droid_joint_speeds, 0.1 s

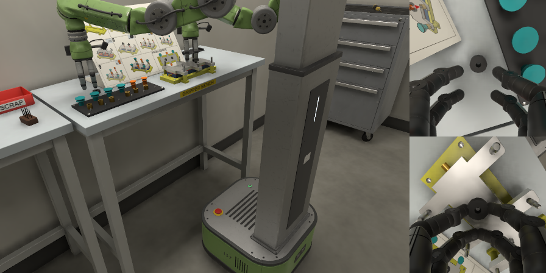R joints -37 -15 52 78 115 153 13, 385 30 920, 0 0 -100, -76 65 0, 19, tips 17 -17 146, 18 18 146, -18 4 141, -18 -5 141. L joints 33 1 60 42 134 128 77, 480 452 908, 0 0 -100, -91 42 0, 37, tips 18 26 147, 18 -27 147, -18 -26 147, -18 27 147. Torso joints 765. Base. Camera -509 877 1258, 60 -62 -51, -72 -69 -2

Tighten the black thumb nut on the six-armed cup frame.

[0.02, 0.05, -0.05, 0.00, -0.03, 0.04, 0.16, 0.97, 0.000, 0.000, 0.000, 0.000, 0.000, 0.000, 0.000, 0.000, 0.000, 0.000, 0.000, 0.000, 0.00, 0.01, -0.01, 0.00, 0.00, 0.00, 0.00, 0.71, 0.000, 0.000, 0.000, 0.000, 0.000, 0.000, 0.000, 0.000, 0.000, 0.000, 0.000, 0.000, 0.000, 0.000, 0.000, 0.00]
